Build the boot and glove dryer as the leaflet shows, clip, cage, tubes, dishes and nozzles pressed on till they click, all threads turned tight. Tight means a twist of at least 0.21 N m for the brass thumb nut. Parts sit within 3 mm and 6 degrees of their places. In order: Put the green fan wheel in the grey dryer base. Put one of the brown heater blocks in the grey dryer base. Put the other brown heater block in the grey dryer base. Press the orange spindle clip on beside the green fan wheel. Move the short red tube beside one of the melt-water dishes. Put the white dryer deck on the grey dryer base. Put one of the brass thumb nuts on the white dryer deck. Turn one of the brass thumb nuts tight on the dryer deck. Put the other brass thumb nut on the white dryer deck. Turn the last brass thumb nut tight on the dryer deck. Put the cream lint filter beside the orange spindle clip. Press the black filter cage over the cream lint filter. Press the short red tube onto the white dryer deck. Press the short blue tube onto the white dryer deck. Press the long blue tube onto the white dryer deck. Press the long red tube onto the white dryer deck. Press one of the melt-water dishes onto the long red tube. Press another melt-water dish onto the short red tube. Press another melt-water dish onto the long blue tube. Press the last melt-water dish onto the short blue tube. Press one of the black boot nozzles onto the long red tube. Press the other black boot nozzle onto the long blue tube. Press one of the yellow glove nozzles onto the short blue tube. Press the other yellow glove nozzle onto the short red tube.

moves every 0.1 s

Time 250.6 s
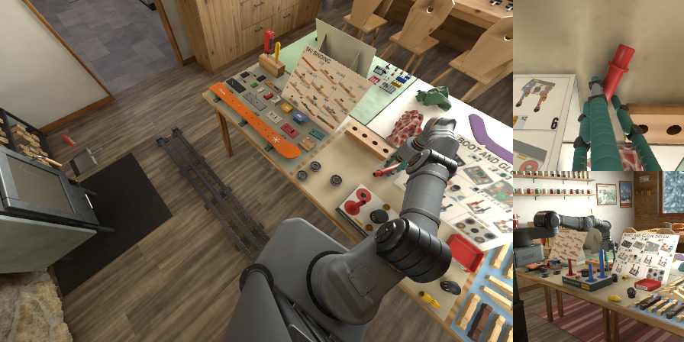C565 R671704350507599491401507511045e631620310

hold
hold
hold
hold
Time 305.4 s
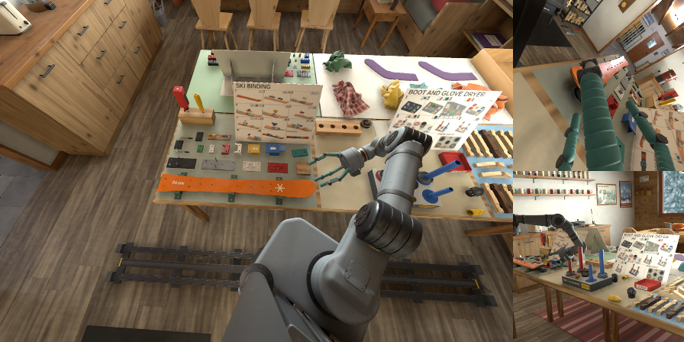C565 R567686332411533467469406489112e615613326

R490501496
R480502493
R476503492
R477503492
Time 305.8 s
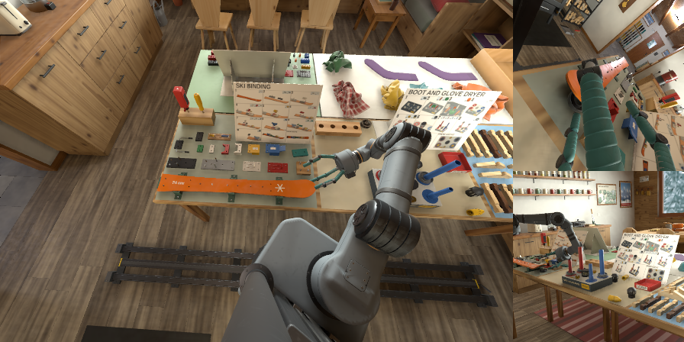C565 R560687329411533468469406488112e612610328

R479503492
R481502492
R485504494
R489506496
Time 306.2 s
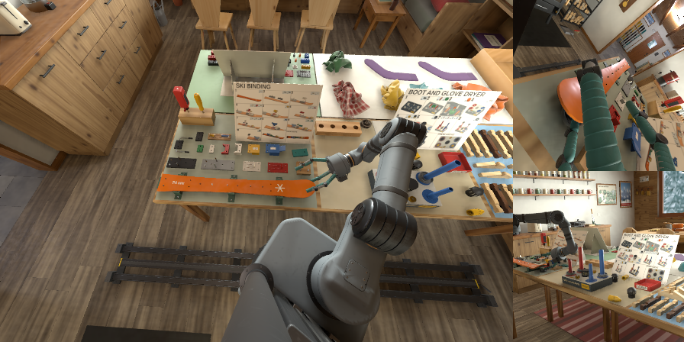C565 R552688326411533468469406488112e608608331

R494508498
R498509499
R504506500
R511502501499500500500
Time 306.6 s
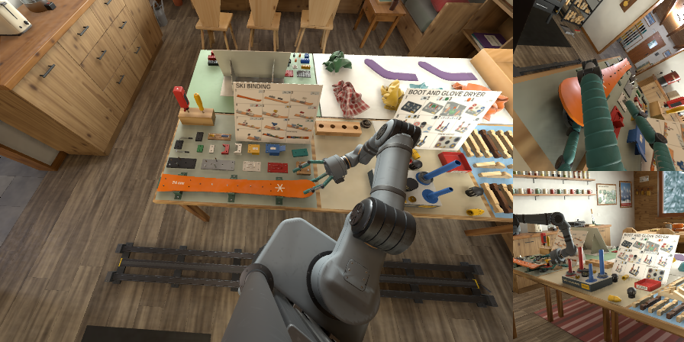C565 R550691325412533467469406488110e607611331

R519501503
R524501504
R528500504
R529500504
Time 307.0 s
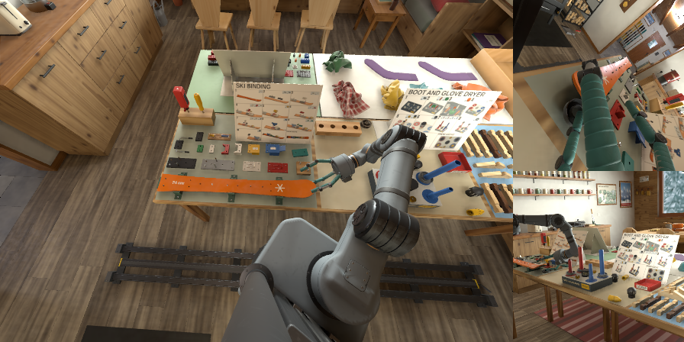C565 R560691327412533467469406489110e613614328

R529500504
R529501504
R530501504
R529500504
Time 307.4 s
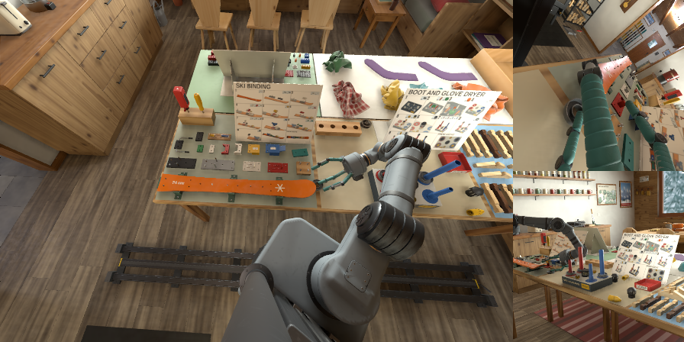C565 R574691329412533467469406489110e619621323

R524500503
R517501502
R509501501500500500500
R502500501
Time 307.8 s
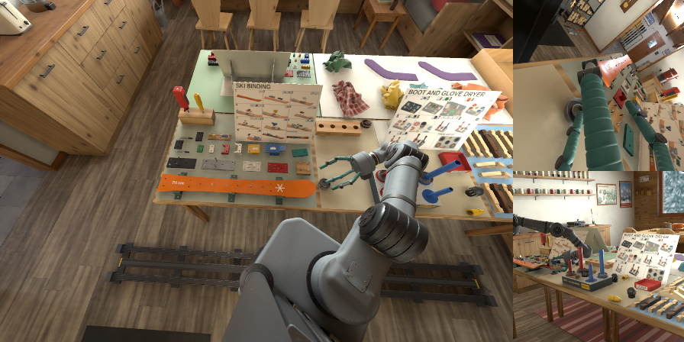C565 R582691330412533467469406489110e621627319

hold
hold
hold
R500488500
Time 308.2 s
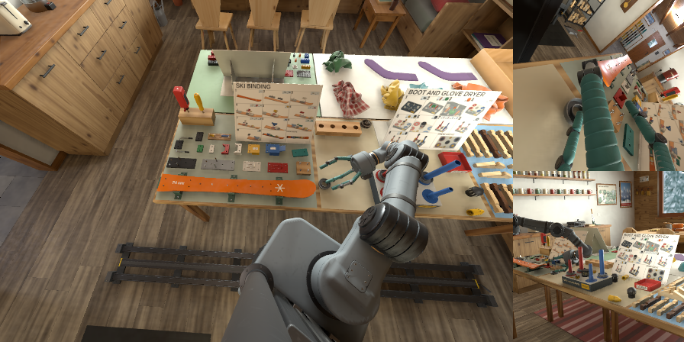C565 R582691330412533467469406489110e621627319

R500477500
R500473499501499499500
R500476499504498499500
R500486500512495497500
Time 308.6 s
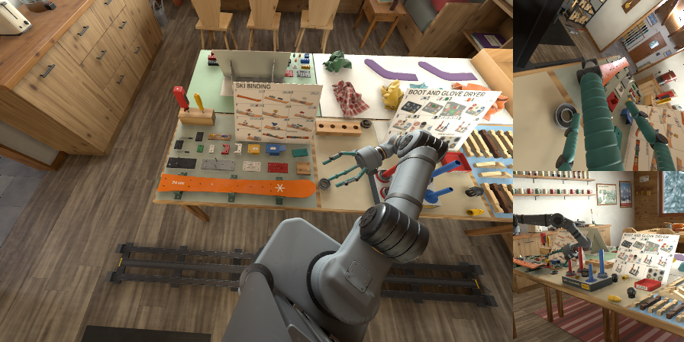C565 R582680330413537468467407483112e623612321

R500497501520492494462
R500502501524489493500
R501504500525487492500
R502505501524486492500e489463496
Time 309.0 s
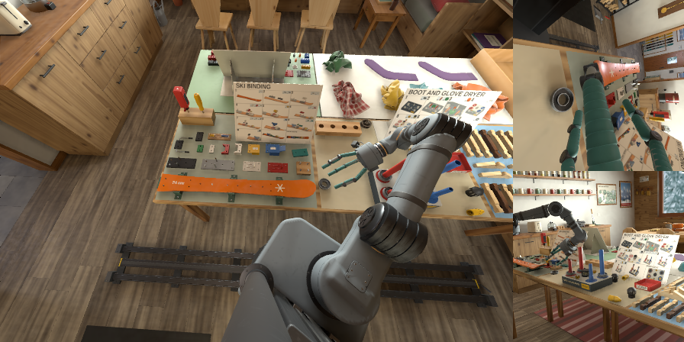C565 R582681330423557471465424445095e619595321

R502505501523485491500e488466494
R502505500523484491500
R501505501522483491500
R501506502520482490500
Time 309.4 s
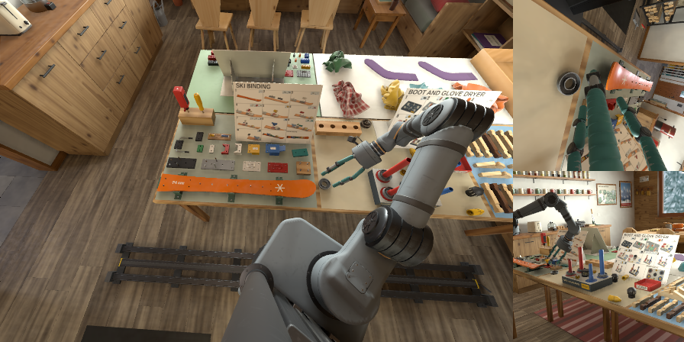C565 R582684331439576477474453415074e613580319

R502506501519481489500
R502505501518480489500
R502505501517479489500
R502505502516479489500
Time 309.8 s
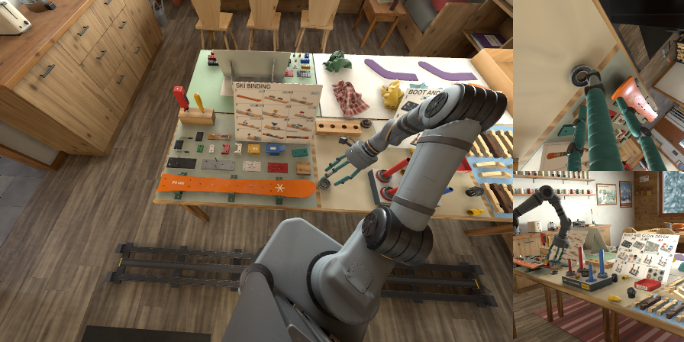C565 R583686331459590484499482402074e604569316

R502505502514478488500
R502506501513477487500
R501506501512477487500
R501507501510477487500
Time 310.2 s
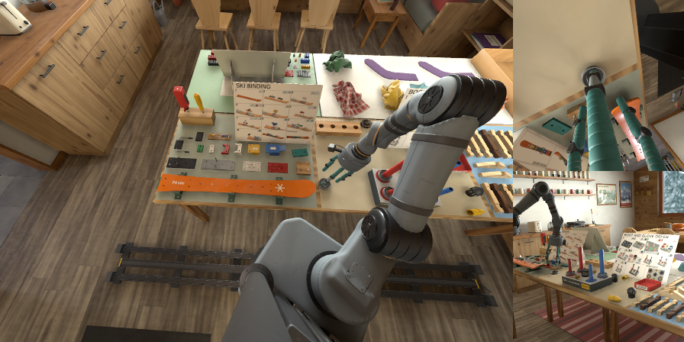C565 R584689331481598493531499405074e595563314

R502508501509477486500
R502511501507479487500
R501512501505483490500
R499509501502491495500
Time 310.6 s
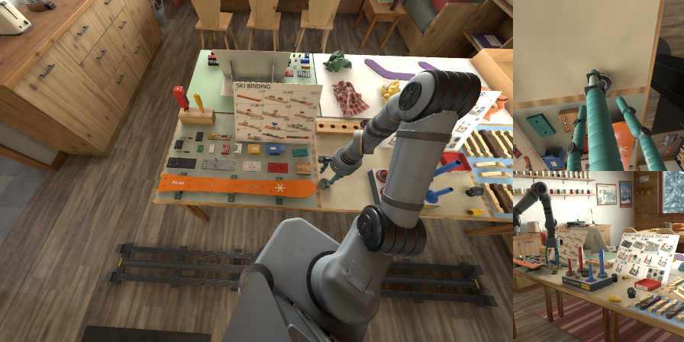C565 R585694332498600499558500418074e585562317

hold
R501500500500500499500
hold
hold
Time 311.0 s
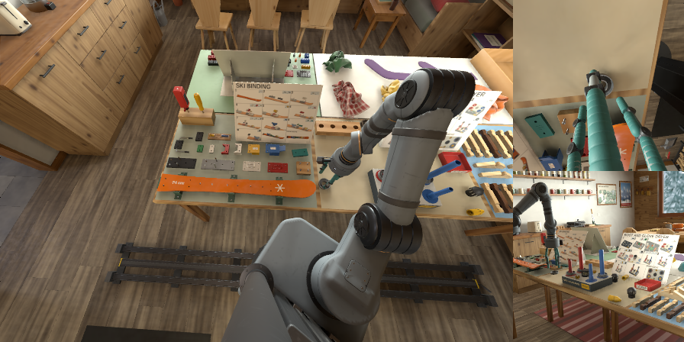C565 R585694332500600500558500419074e584562319

R499511496
R499521493
R500523495
R501520499500500500500
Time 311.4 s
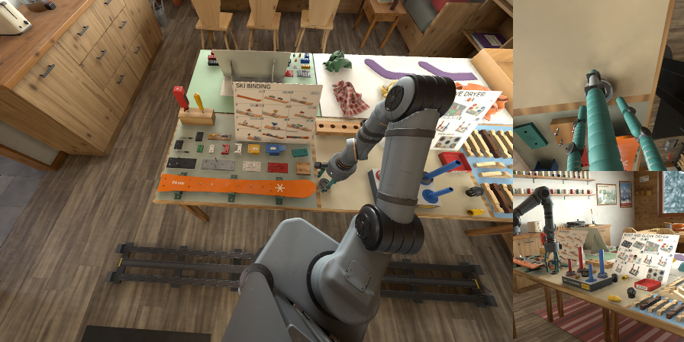C565 R585702330500600499558499418074e584568323

R500512500
hold
hold
R500500499500500500466
